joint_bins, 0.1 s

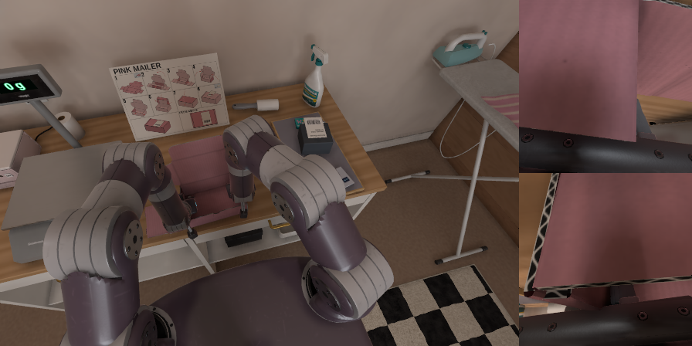R joints -20 54 36 87 28 -33 -11, 527 -81 844, 58 -5 -81, -2 100 -8, 16. L joints -12 50 44 91 12 -45 2, 508 130 847, 65 1 -76, -3 100 -1, 30. Torso joints 812. Base. Camera 37 -19 1678, 52 -15 -84, -27 -96 0

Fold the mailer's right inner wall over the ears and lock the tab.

128 128 128 128 128 128 128 32 128 128 128 128 128 128 128 84 128 128 128 128
